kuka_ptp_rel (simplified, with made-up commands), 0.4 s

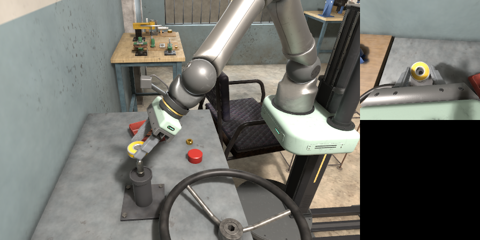R joints -26 35 16 91 -62 30 -105, 630 367 206, 65 11 -75, 17 -99 1, 51. Torso joints 485. Base. Camera 566 852 589, -6 -84 -54, -100 8 0

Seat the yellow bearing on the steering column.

PTP_REL {A1 -0.35, A2 0.39, A3 -0.57, A4 0.30, A5 -0.81, A6 -0.60, A7 1.03}
GRIP(40.7)
